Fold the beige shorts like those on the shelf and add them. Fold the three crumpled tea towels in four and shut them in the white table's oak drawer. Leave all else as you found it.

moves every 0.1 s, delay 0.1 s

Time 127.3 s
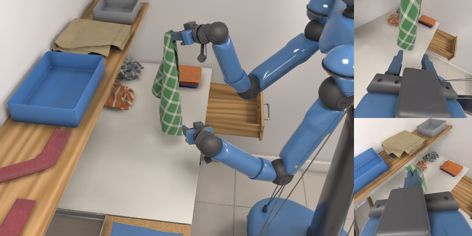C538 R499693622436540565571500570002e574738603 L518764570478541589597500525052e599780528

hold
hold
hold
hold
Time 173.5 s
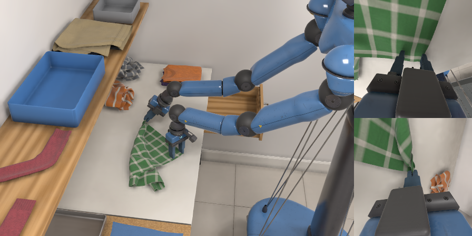C538 R467823658442581507420442511002e579758646 L505832606500600500576500565044e572756567

hold
L501502500500500500492
hold
hold
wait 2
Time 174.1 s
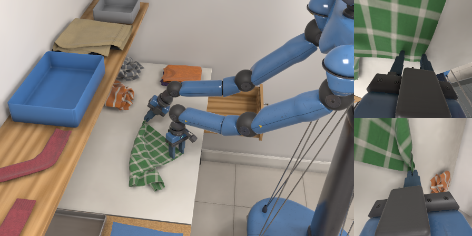C538 R467823658442581507420442511002e579758646 L505832606500600500576500565036e572756567

L501502499500500499503
L501502499500500499497
L501502500500500500500
hold
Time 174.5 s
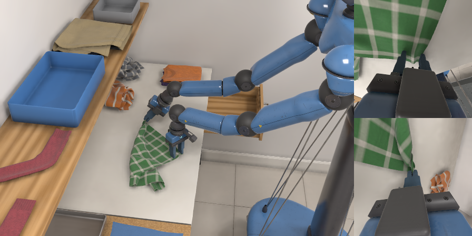C538 R467823658442581507420442511002e579758646 L505832606500600500576500565037e572756567

hold
L501502499500500500493
hold
hold
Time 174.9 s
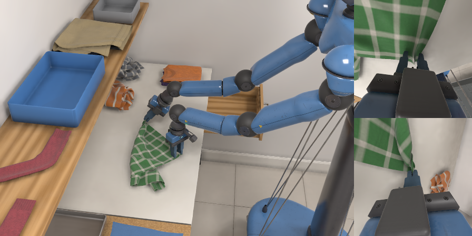C538 R467823658442581507420442511002e579758646 L505832606499600500576500565027e573756567

hold
L501502500500500499496
hold
hold
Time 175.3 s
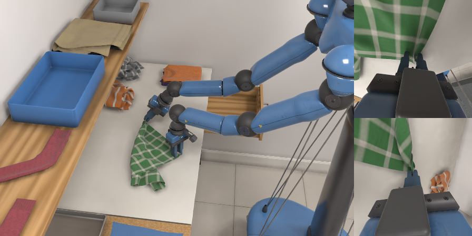C538 R467823658442581507420442511002e579758646 L505832606500600500576500565023e572756567

hold
L500502499500500500494
hold
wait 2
L501502500500500500496
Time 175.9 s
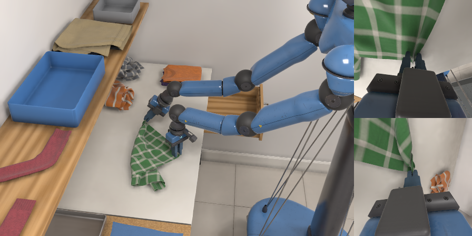C538 R467823658442581507420442511002e579758646 L505832606500600500576500565017e572756567

hold
hold
hold
L501502499500500499493
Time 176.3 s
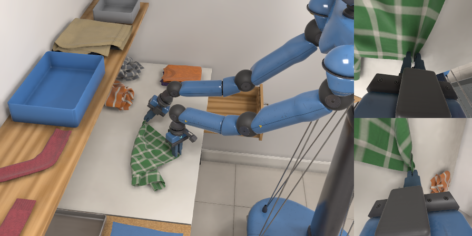C538 R467823658442581507420442511002e579758646 L505832606500600500576500565013e572756567

L501502499500500499493
L501503499500500500500
hold
hold
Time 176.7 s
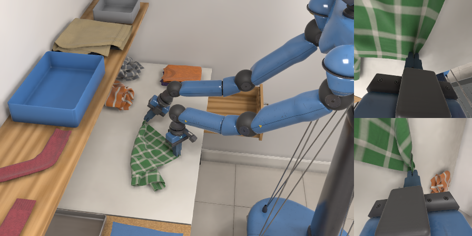C538 R467823658442581507420442511002e579758646 L505832606500600500576500565004e572756567

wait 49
R500497500499502501500 L501499499500501500500
R501494499496505501500 L500495498500502501500
R503490499494508501500 L499489498500503503495
R504486499492511501500 L500484498500504503500
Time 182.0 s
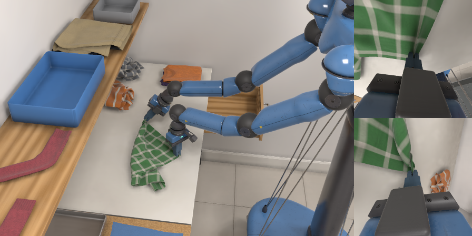C538 R467821658441581507421441518002e581760646 L504831606499600501577501564003e574759566

R505484499491513502500 L501481497500505504500
R505483499490514502500 L500480496500505504500
R505483498489514502500 L500480496500505504500
R504482498489514502500 L500479496500505504500
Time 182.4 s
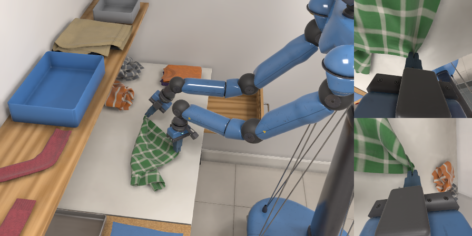C538 R469815657441580508427443538002e584763645 L505824604493600501581505559003e578762564

R506483499490514502500 L500479496500505504500
R506482499490514503500 L499479496500505504500
R506481498489513503500 L500479495499505505500
R507481497488512503500 L500478495499505506500
